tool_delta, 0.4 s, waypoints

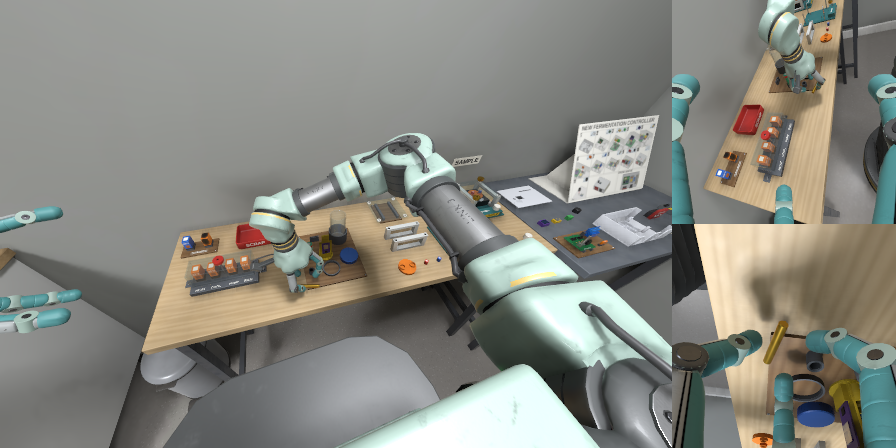R -85 541 342, 19 98 0, 16 -3 99, 43, tips 0 -30 147, 25 15 146, -26 15 147. L -371 258 167, 70 42 58, 67 -9 -74, 142, tips 0 82 147, 71 -41 147, -71 -41 147. Base. Camera 581, 0 70 72, 100 0 0

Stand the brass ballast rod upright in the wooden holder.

R499500502504507497501t500500500i500500500m500501500 L500500500 B500499500
